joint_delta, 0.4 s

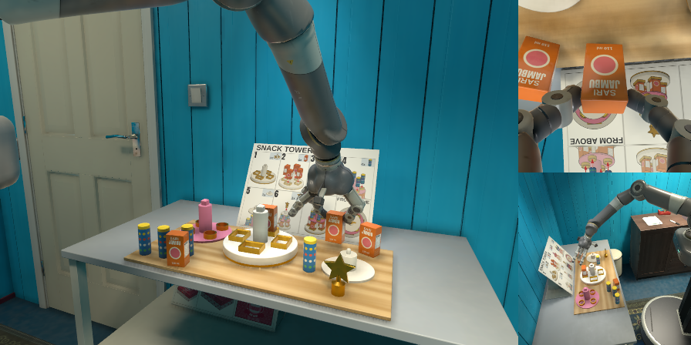R joints 35 72 35 72 -51 24 -93, 839 -147 110, 49 9 -87, -13 99 3, 40, tips 0 -34 175, 30 114 165, 0 30 178, -30 114 165. Torso joints 857. Camera 38 -522 393, 77 61 -19, 62 -78 1

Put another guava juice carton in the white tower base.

R528381507643510476538485t500506499i500489508m500490498r500489508
